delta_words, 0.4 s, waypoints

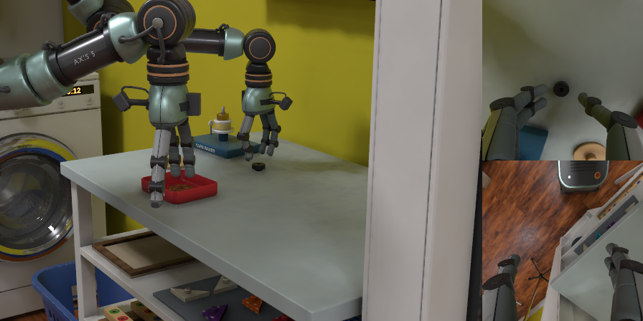R -103 343 1127, 0 100 0, 17 0 98, 126, tips 0 -75 146, 12 74 147, -12 74 147. L 38 457 1736, -1 100 0, -61 0 -79, 47, tips 0 32 146, 12 -31 147, -12 -31 146. Base. Camera 503, 0 27 96, 100 0 0

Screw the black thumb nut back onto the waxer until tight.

R right 0 L right 1 down 1 tipaway 0 open 1t500500500i500500500m500500501 B500500500
